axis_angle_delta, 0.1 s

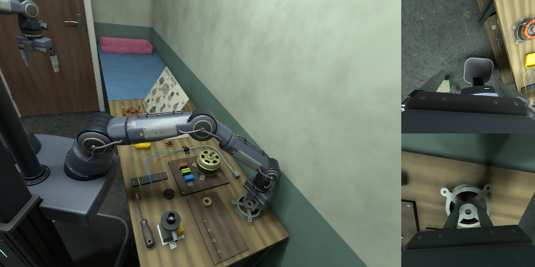R 97 -807 39, 0 1 -100, -73 -68 -1, 42. L 381 201 340, 0 0 -100, 0 -100 0, 110. Base. Camera -442 -504 780, 79 -4 -61, 9 -98 18

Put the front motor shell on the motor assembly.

right position: 0.0 -0.1 3.5; rotation: -0.99 -0.12 0.12 0.2; gripper: 3.2
left position: 0.0 0.0 0.0; rotation: -0.77 0.64 -0.02 0.1
base: 0.0 0.0 0.0
